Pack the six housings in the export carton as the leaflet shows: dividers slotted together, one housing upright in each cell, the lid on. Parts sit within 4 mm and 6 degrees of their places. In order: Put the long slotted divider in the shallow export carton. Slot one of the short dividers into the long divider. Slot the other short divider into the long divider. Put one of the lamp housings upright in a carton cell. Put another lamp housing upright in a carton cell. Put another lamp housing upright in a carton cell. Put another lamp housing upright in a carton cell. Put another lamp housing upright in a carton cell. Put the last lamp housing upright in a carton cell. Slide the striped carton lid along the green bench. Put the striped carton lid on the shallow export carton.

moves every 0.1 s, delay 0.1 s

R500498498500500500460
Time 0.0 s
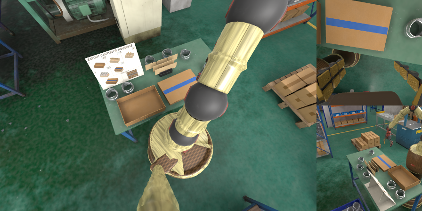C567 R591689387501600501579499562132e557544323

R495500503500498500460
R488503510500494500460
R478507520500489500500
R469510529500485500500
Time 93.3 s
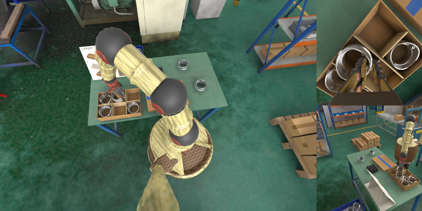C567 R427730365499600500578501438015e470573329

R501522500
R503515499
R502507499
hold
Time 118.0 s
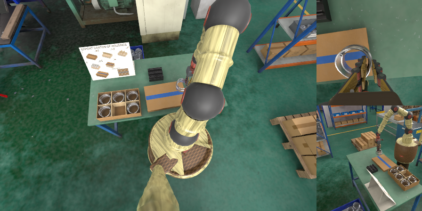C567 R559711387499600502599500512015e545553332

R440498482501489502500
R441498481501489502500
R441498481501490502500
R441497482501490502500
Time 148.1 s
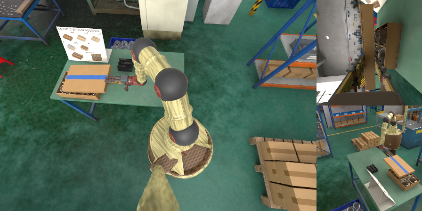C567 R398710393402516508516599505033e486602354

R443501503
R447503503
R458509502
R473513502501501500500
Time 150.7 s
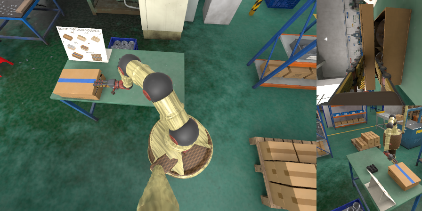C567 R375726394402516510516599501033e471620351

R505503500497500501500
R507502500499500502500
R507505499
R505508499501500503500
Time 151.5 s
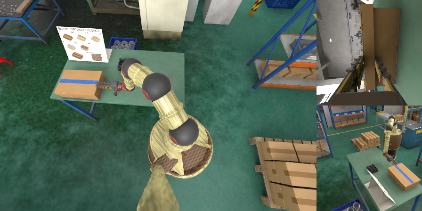C567 R377733394401510509510599499033e472630353

R502513499500500503500
R502512499
R501510499501500502500
R501507499
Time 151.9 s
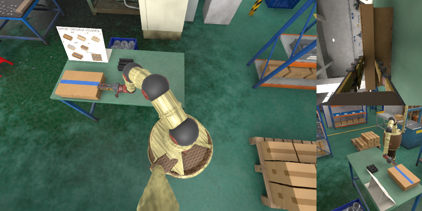C567 R377738394401506509506600500033e472638353

R501504499
hold
hold
R501500500500500499515
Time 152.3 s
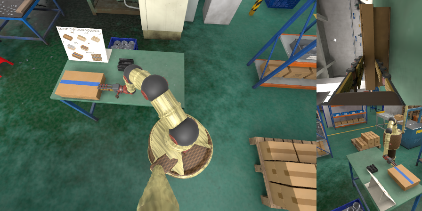C567 R376739394401505509505600500033e471640354

hold
hold
hold
hold
hold
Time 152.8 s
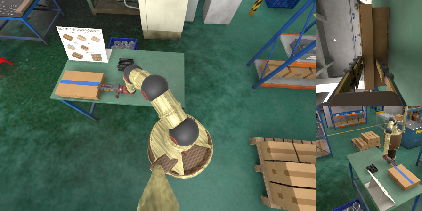C567 R376740394401506509506600499048e472640353

R508497498
R518496498
R527489498500500496500
R531477498499500490500
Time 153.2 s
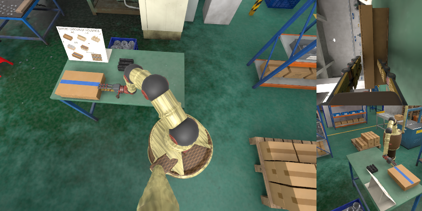C567 R381739393401507509507600500048e475636355

R529465498499499485500
R528461497498499482500
R523464498498499483500
R517473499499500486500
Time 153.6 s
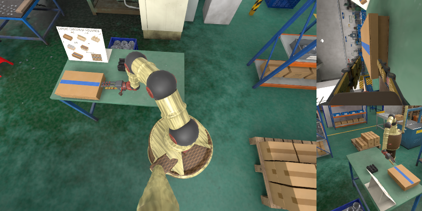C567 R392727392404527509527596498048e480608353

R510484499499499491500
R504492500
hold
R501498500500500500500
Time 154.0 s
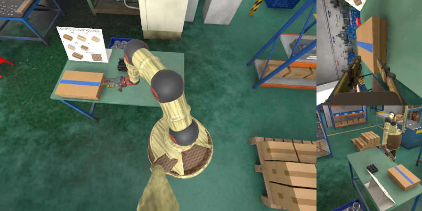C567 R395722392407537508537593497048e482600352

R502498499
hold
hold
hold
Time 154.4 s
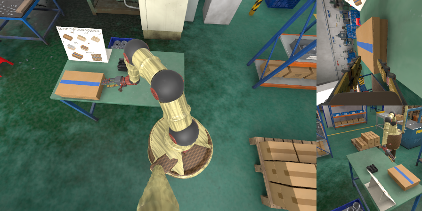C567 R395722392407537509537593497048e482600352

hold
hold
hold
hold
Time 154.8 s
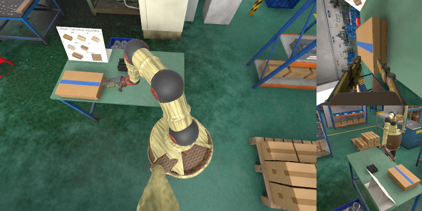C567 R395722392407537508537593497048e482600351

hold
hold
hold
hold
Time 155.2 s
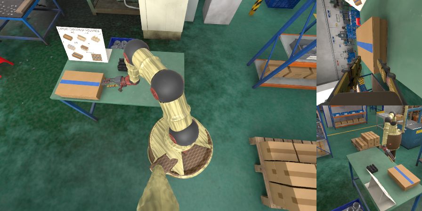C567 R395722392407537508537593497048e482600352

done
